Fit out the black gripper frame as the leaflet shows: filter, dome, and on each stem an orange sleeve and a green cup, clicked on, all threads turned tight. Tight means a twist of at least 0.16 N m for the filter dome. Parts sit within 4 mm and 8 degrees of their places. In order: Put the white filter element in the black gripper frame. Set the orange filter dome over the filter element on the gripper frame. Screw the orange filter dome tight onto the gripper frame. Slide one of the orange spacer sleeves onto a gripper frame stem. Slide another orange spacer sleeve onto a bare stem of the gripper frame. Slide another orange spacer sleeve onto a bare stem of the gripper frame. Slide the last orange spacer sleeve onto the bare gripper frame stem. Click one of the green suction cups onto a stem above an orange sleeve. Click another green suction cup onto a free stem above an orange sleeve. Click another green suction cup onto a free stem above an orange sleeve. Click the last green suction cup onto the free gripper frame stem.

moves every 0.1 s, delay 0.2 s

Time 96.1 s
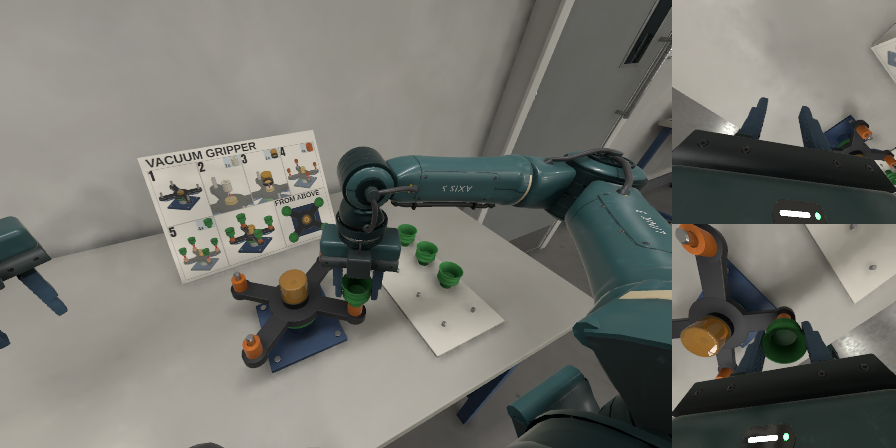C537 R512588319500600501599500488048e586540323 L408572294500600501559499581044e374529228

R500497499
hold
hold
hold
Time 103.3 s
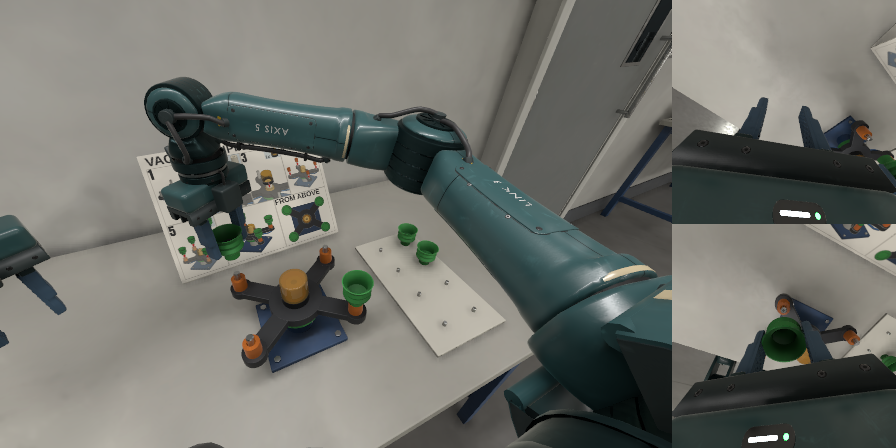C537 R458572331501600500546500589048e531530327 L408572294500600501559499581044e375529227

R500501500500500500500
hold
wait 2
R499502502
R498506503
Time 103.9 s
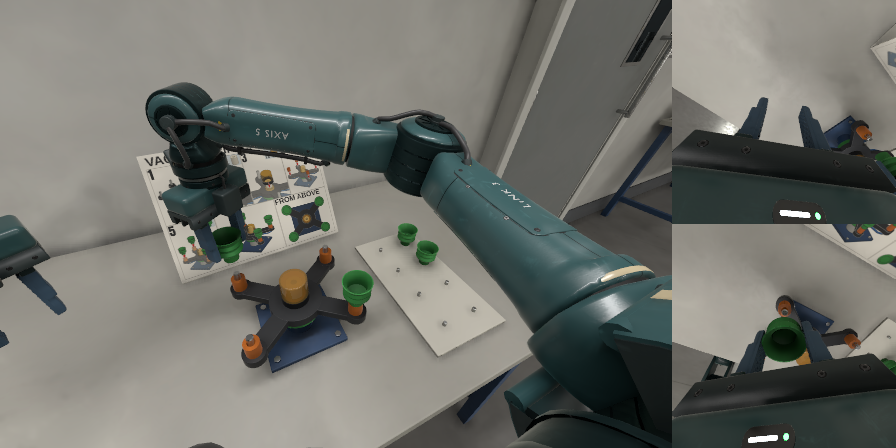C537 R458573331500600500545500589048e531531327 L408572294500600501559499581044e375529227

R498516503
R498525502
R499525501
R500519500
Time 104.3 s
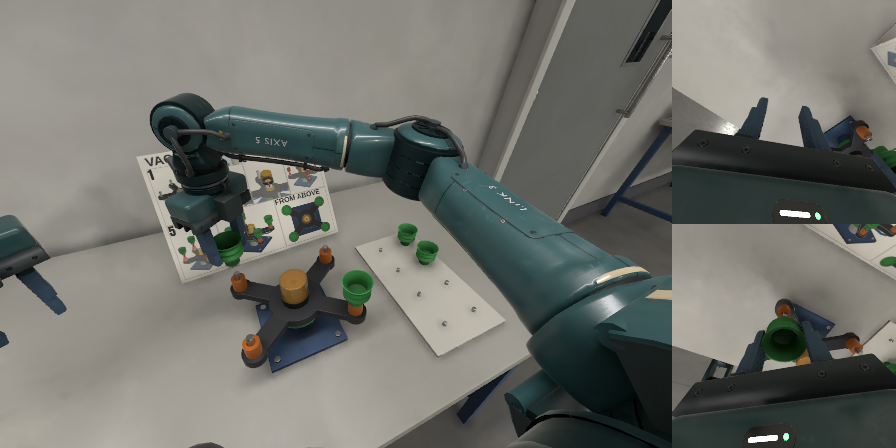C537 R457577332500600500545500589048e531532327 L408572294500600501559499581044e375529227

R501515500
R500515500
R500514500
R500513500
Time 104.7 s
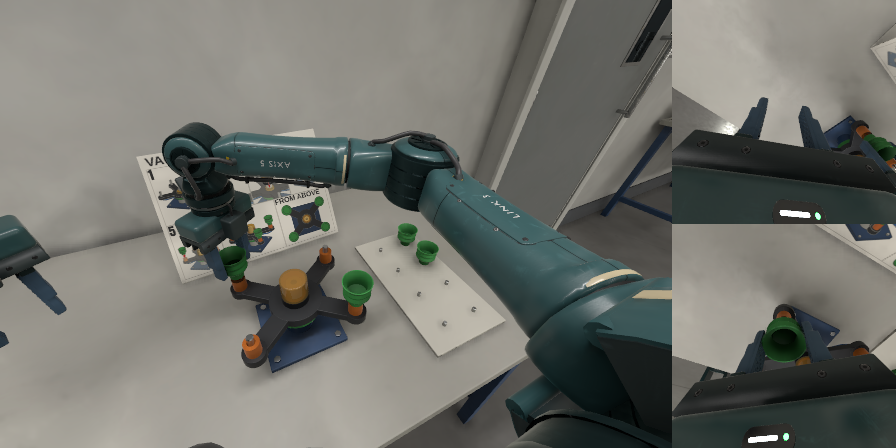C537 R457586333500600500545500589048e531537327 L408572294500600501559499581044e375529227

R500515500
hold
R500507500
R500499500
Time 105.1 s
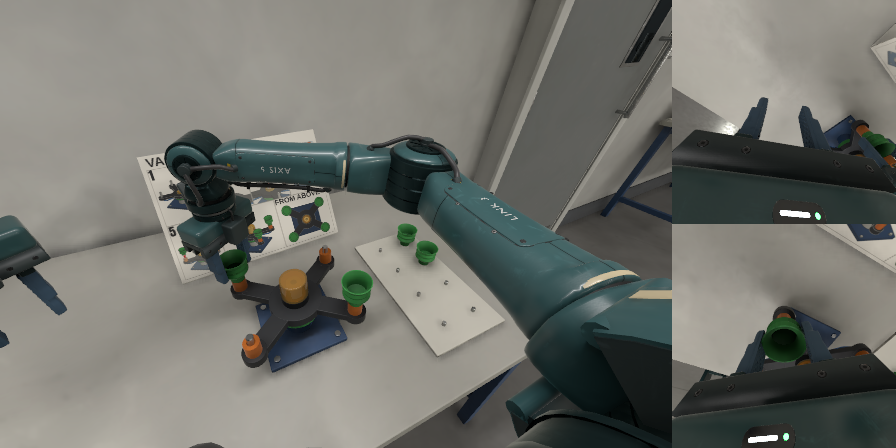C537 R457587333500600501545499589048e531538328 L408572294500600501559499581044e374529228

R501497500
hold
hold
hold
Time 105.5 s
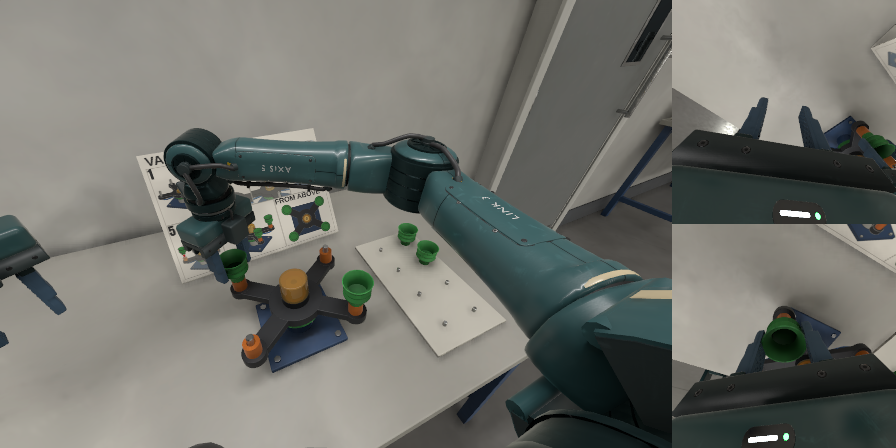C537 R457587332500600501545500589048e531538327 L408572294500600500559499581044e375529227

R500497500499500500520
R500498500
R500497500
R500497500
R500490500
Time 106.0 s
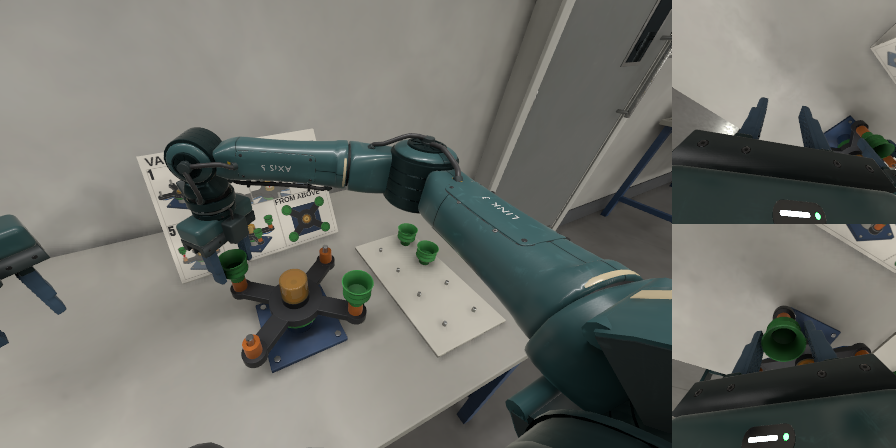C537 R457586333500600500546500589060e531537327 L408572294500600501559499581044e375529227

R501481500
R505470502
R511464507
R525467515
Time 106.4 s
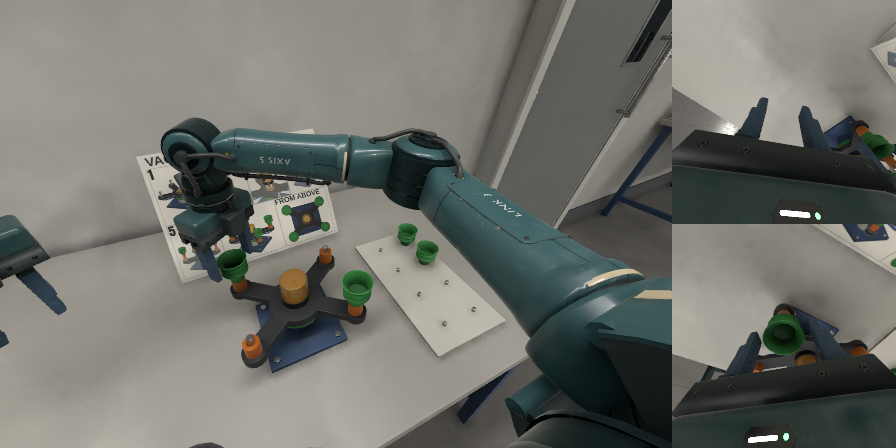C537 R457582333500600500545500589068e531535327 L408572294500600501559499581044e375529227

R539476522
R547485527
R549491528
R549496528
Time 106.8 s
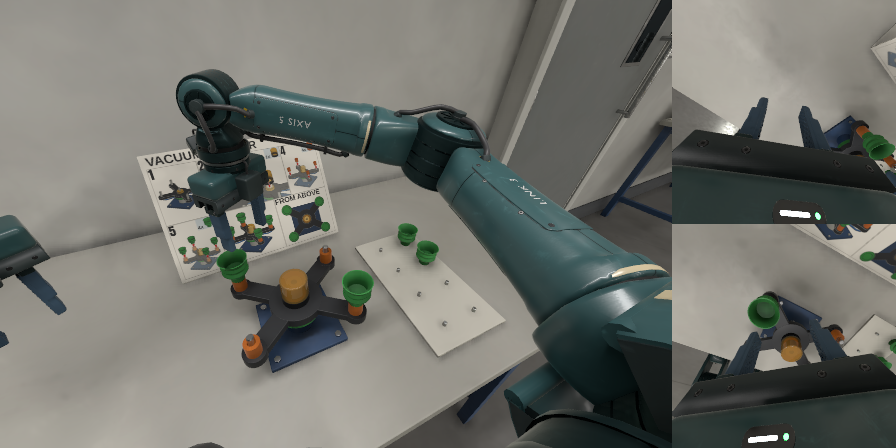C537 R467569338499600500545500589068e540529329 L408572294500600501559499581044e375529227

R549499528
R549502528
R549503528
R549506528
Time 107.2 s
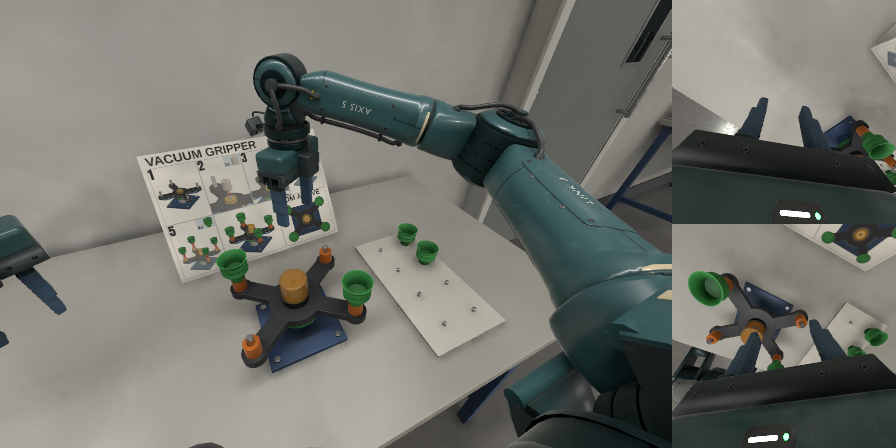C537 R488566350499600500545501589068e558530330 L408572294500600501559499581044e375529227

R549508528
R549510527
R549511527
R548514527
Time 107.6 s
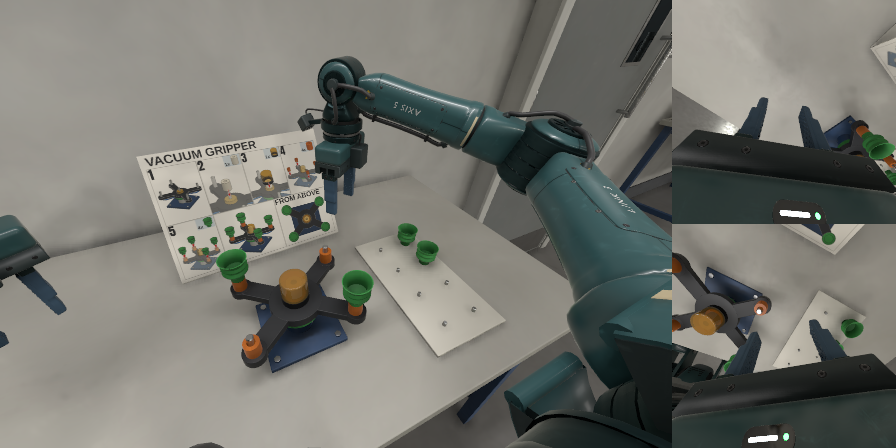C537 R509569361499600500545501589068e573532328 L408572294500600501559499581044e375529227

R547516527e521503492
R546519527
R545522526
R543528524
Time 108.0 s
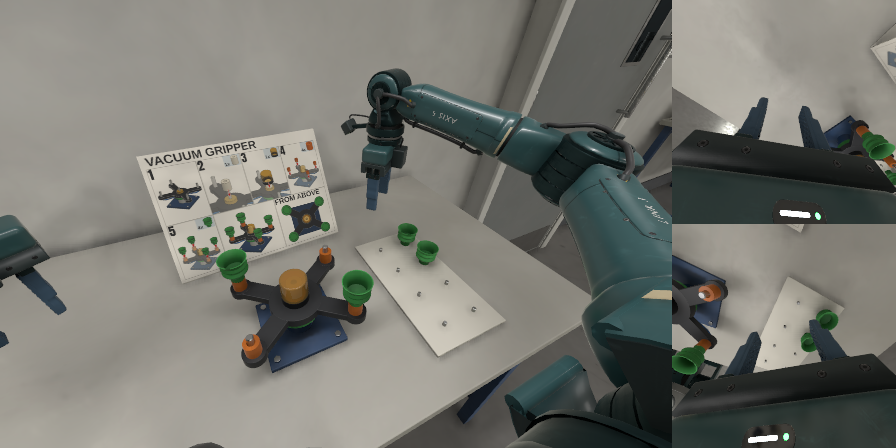C537 R530574373500600499545501589068e584534324 L408572294500600501559499581044e375529227

R538532522
R529533516
R518532510
R509525505
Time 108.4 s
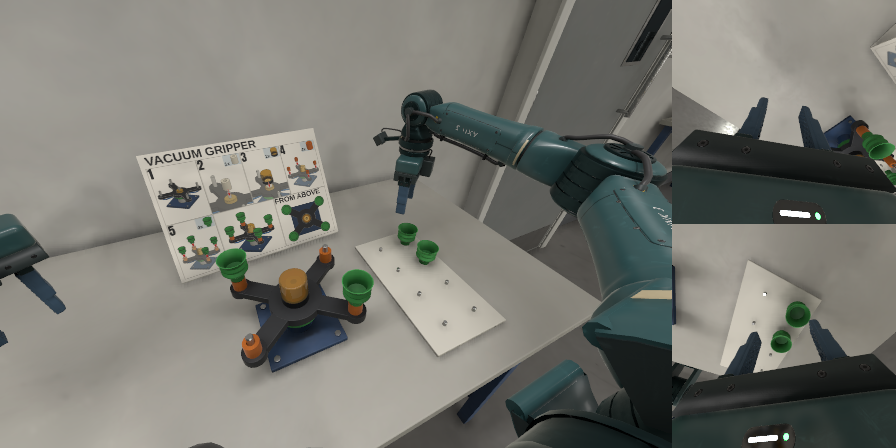C537 R548585383500600499545501589068e589538321 L408572294500600501559499581044e375529227

R503518502
R500510500
hold
R500501500
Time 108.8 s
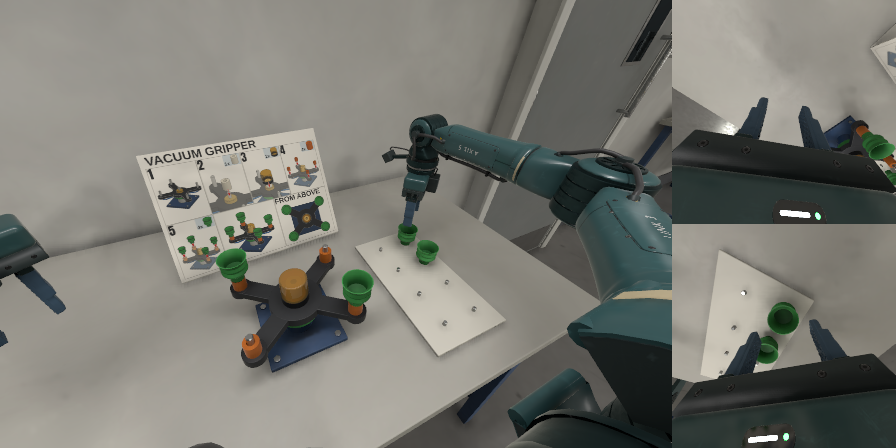C537 R553596385500600500545500589068e590542321 L408572294500600501559499581044e375529227

hold
R500500500
hold
R500501500
R500511500
R500522500
R499527499
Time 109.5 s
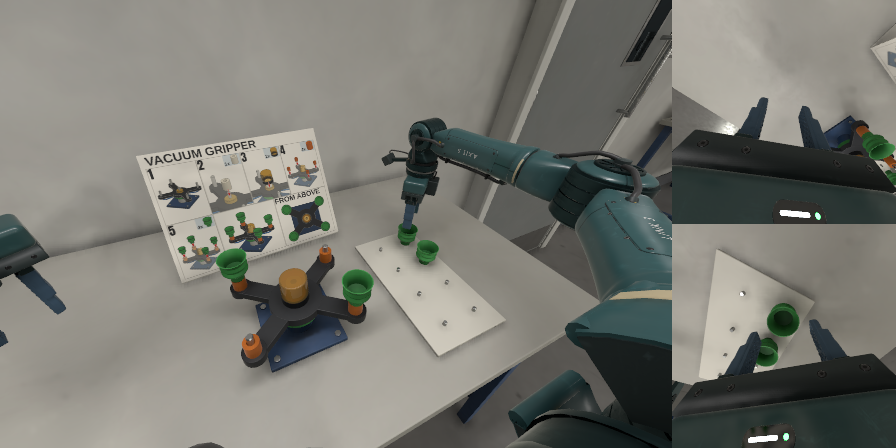C537 R553597385500600500545500589068e590542321 L408572294500600501559499581044e375529227

R499526499
R500521500
R500515500500500500469
R500508500
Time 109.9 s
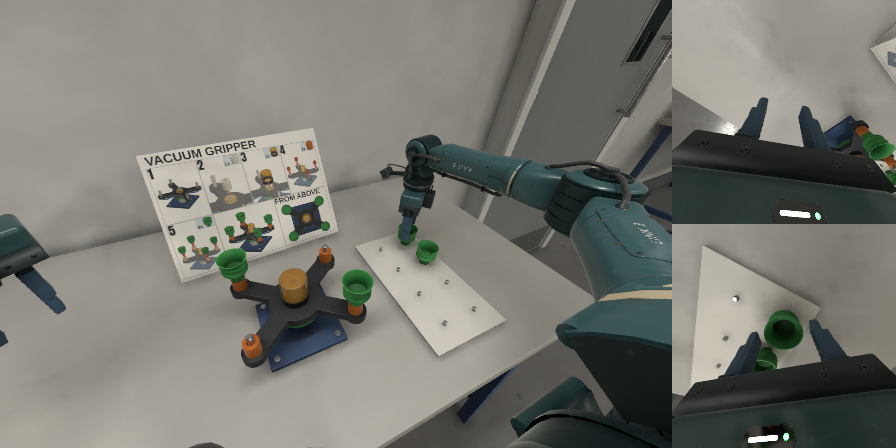C537 R553607385500600500545500589068e590546321 L408572294500600501559499581044e375529227

R500503500
R500501500
hold
hold
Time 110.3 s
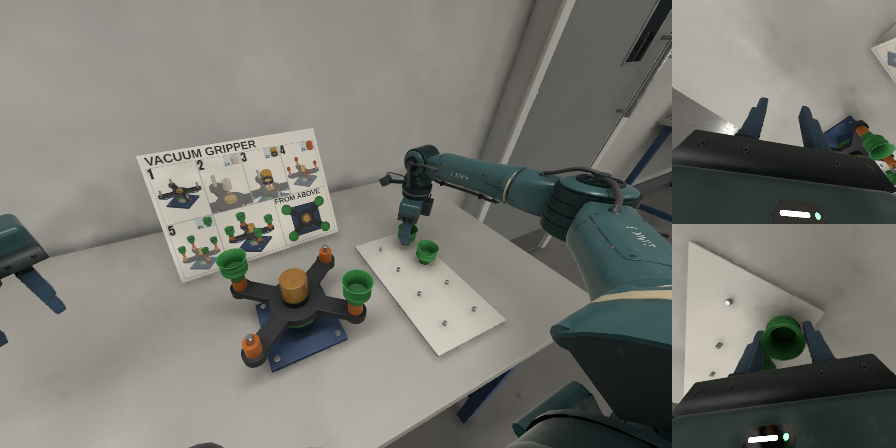C537 R553612385501600500545500589048e589547321 L408572294500600501559499581044e375529227

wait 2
R499492500
R498482499
R491472494
R482469488
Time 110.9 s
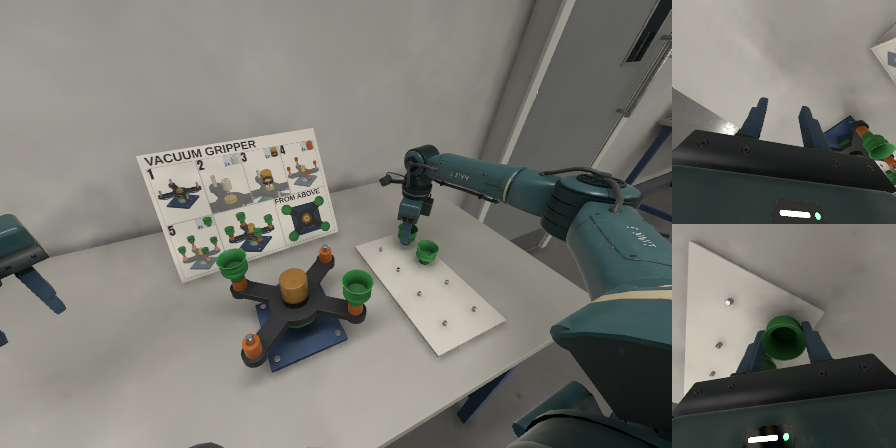C537 R553611385501600500545500589048e589547321 L408572294500600501559499581044e375529227

R473467482
R468467478e498485502
R465469476e495486503
R463471475
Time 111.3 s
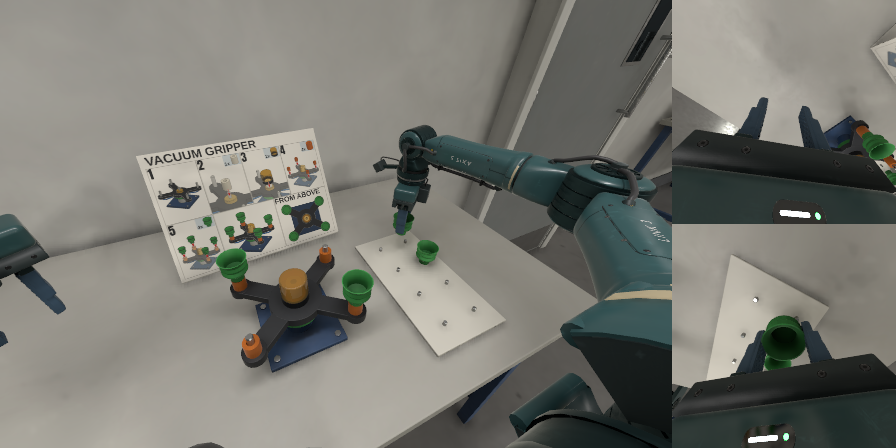C537 R546598381500600500545500589048e590543321 L408572294500600501559499581044e375529227

R462473474
R462473474
R461474474
R461476473
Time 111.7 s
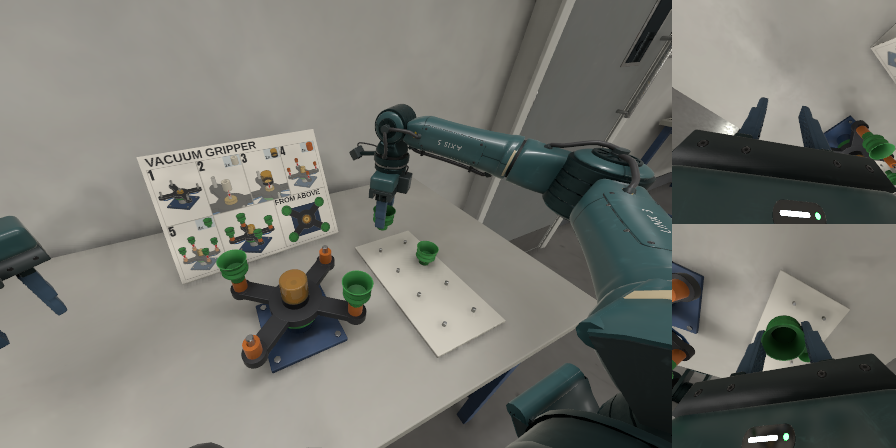C537 R530586370500600500545500589048e587539323 L408572294500600500559500581044e375529227

R460477473500499500500
R460479474
R464483475500500500500
R470488479
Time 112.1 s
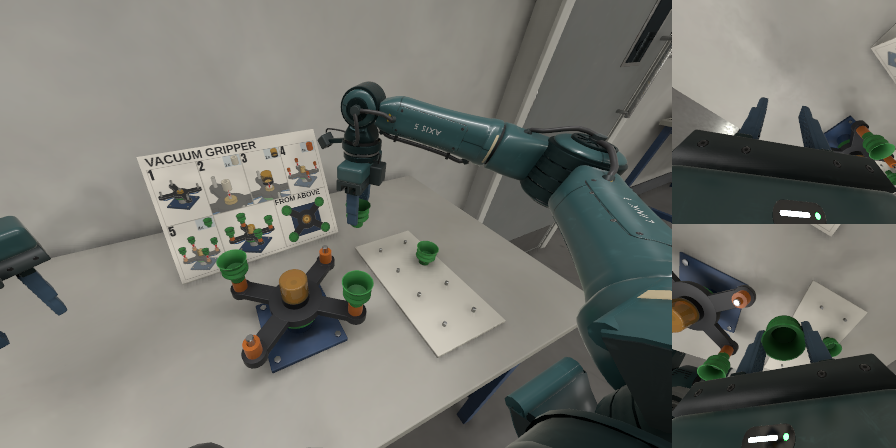C537 R514576359500600500545500589048e579535326 L408572294500600500559500581044e375529227

R480497486
R488505492
R495507497
R498505499
